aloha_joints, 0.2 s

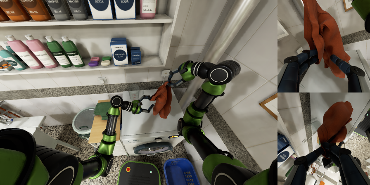R joints 9 38 137 48 -107 -165, 522 -134 1321, 24 50 -83, -81 -37 -45, 0, tips 0 -5 146, 12 5 147, -12 4 147. L joints -8 4 123 68 -104 16, 499 -45 1147, 52 -84 -15, -77 -39 -50, 33, tips 0 26 145, 12 -24 146, -12 -24 146. Torso joints 670. Base. Head 5 48. Camera 113 6 1674, 66 6 -75, 9 -100 0
[-0.141, 0.067, 2.152, 1.185, -1.816, 0.282, 0.26, 0.000, 0.026, 0.145, 0.012, -0.024, 0.146, -0.012, -0.024, 0.146, 0.151, 0.661, 2.383, 0.844, -1.862, -2.875, 0.00, 0.000, -0.005, 0.146, 0.012, 0.005, 0.147, -0.012, 0.004, 0.147, 0.670, 0.000, 0.000, 0.000, 0.086, 0.839]

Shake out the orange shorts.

[-0.152, 0.070, 2.143, 1.177, -1.805, 0.281, 0.27, 0.000, 0.026, 0.145, 0.012, -0.025, 0.146, -0.012, -0.026, 0.147, 0.151, 0.661, 2.383, 0.845, -1.862, -2.874, 0.00, 0.000, 0.028, 0.123, 0.012, -0.024, 0.131, -0.012, -0.023, 0.131, 0.670, 0.000, 0.000, 0.000, 0.085, 0.839]
